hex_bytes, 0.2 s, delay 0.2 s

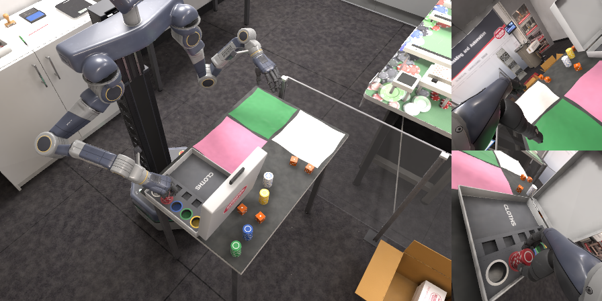R -268 1208 702, 0 100 0, 100 0 -1, 31, tips 16 24 124, 24 69 126, 6 72 125, -10 43 56, -22 42 51. L 162 1082 1176, 19 94 -28, -53 34 78, 96, tips 15 12 123, 21 -106 124, 4 -106 125, -13 -107 122, -28 -104 102. Base. Camera 1284, -2 80 60, 100 2 0

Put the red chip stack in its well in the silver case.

805801846800800800D4F800800800800800800800800800800800800800800800800800800800800800000800800800800800800800800800800800800800800800800800800
